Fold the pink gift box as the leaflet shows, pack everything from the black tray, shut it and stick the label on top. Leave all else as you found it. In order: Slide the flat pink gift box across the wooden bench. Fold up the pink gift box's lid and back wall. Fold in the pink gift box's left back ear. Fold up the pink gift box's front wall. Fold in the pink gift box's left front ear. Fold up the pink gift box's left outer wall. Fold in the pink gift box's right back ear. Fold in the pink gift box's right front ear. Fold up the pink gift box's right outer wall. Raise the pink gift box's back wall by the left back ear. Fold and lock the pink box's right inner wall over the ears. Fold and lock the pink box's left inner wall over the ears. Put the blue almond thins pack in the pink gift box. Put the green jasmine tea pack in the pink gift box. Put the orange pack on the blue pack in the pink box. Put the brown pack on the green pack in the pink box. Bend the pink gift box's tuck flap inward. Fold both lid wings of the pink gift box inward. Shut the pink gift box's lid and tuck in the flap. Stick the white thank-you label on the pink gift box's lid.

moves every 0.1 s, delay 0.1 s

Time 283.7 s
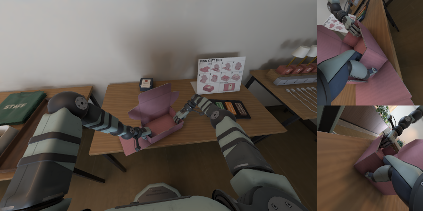C549 R537675360493600495411491454003t513540603i518555604m503556605r490558602e563597313 L479675329500600500422500437000t513468604i518458604m504459605r489460602e434564302

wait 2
R502503500500500500500t502515493i500491498m500495499r500498499
R501502500t500499500i500499500m500499500r500499500
R500501499500499500500i500501500m500501500r500501500
R499499499500499501500
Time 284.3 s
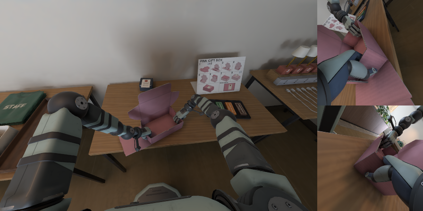C549 R537675360493600496412491454006t513538603i518556605m503557605r490558602e562597312 L479675328500600500422500437000t513468604i518458604m504459605r489460602e434564301

R497498498500499501500t500500499i500501500m500501500r500501500
R496497497499499502500m500501500r500502500
R495497496499500502500t500498500i500504500m500504500r500504500
R494497495499500502500t500499499m500504499r500503500
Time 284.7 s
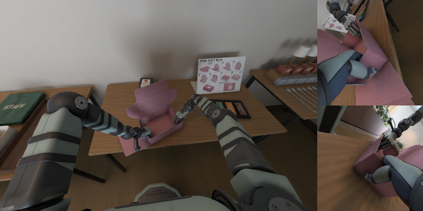C549 R536674359491599495413489452012t513534604i518558605m503559606r490560602e563596312 L479675328500600500422500437000t513468604i518458604m504459605r489460602e433564301

Ri500503500m500502500r500501500
Rt500499500i500499500m500497500r500498500
R499499499t500498500i500496500m500495500r500495500
R500498499i500495500m500499500r500493500
